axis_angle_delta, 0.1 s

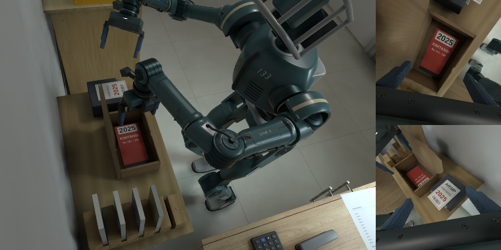R 511 -238 223, 40 65 -65, 85 -53 0, 110. L 508 15 171, 13 4 -99, -96 -24 -14, 110. Base. Camera 667 561 1036, -30 -46 -84, -93 32 16

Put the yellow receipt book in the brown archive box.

right position: 0.0 0.0 0.0; rotation: -0.90 0.05 -0.43 0.1
left position: -0.9 2.9 3.2; rotation: -0.49 -0.45 0.75 9.6
